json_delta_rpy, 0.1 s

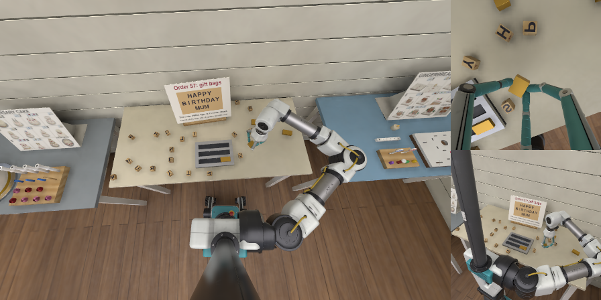R 475 -164 67, 2 3 -100, -79 -61 -4, 19, tips 0 -35 201, 6 3 199, -5 4 200. Base. Camera 117 -8 919, 36 1 -93, 1 -100 -1

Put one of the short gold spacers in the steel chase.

{"arm": {"position": {"x": -0.1, "y": 22.2, "z": -0.4}, "rotation": {"roll": -0.2, "pitch": 0.3, "yaw": -4.6}, "grip": 0.02}}
